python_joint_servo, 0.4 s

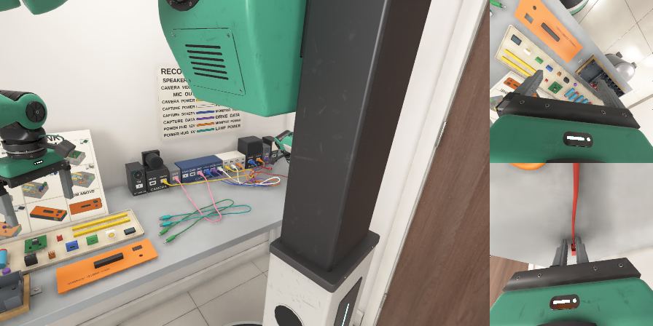R joints -6 11 28 81 -18 -83 95, 312 -609 17, -25 -43 -87, 86 -51 0, 16. L joints 19 68 -52 125 54 -78 77, 368 342 212, 0 0 -100, -41 91 0, 110. Torso joints 841. Base. Camera -291 397 548, 64 -66 -39, -70 -71 5
right.servo_j([-0.099, 0.195, 0.491, 1.418, -0.306, -1.453, 1.665])
right.gripper.move(0.016)
left.servo_j([0.323, 1.191, -0.915, 2.185, 0.934, -1.360, 1.335])
left.gripper.move(0.110)
torso.move(0.841)
base.move(0.000, 0.000, 0.000)

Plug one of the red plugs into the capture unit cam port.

right.servo_j([-0.134, 0.192, 0.493, 1.568, -0.292, -1.513, 1.603])
right.gripper.move(0.030)
